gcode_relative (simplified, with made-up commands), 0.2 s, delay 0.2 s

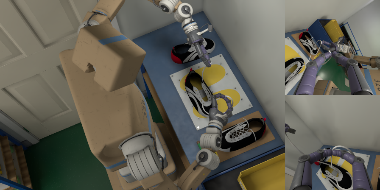R 450 -73 256, 66 73 -19, 54 -63 -56, 0, tips 0 -7 130, 0 6 131. L 421 45 376, 4 -93 -37, -48 -34 81, 0, tips 0 5 147, 0 -9 148. Base. Camera 51 -580 1660, 5 43 -90, 92 -37 -12

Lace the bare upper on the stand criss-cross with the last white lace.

T1 G91 G1 X0.0 Y0.0 Z0.0 A0.0 B0.0 C0.0 S0.5
T2 G91 G1 X-31.8 Y-19.0 Z-33.0 A-1.6 B-1.1 C1.7 S0.0
